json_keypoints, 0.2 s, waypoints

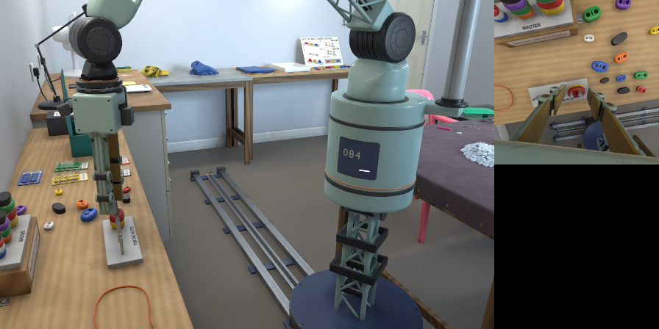R 783 -329 85, 1 -1 -100, -80 -60 0, 59. Base. Camera 1313 403 485, -77 -53 -35, -57 82 0
{"arm": {"points": [781.0, -327.8, 204.6, 814.2, -305.6, 84.7, 751.2, -353.3, 84.5]}, "base": [0.0, 0.0, 0.000]}

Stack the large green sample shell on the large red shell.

{"arm": {"points": [796.1, -348.8, 229.4, 833.5, -333.8, 109.7, 764.8, -372.9, 109.4]}}
